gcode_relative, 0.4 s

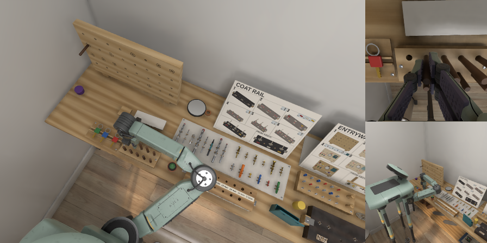R 578 185 74, 0 0 -100, 2 -100 0, 9. Base. Camera 358 -109 1100, 39 12 -92, 43 -90 7

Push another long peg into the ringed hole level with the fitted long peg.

G91 G1 X6.4 Y8.0 Z48.4 A0.0 B-2.7 C0.0 S0.0
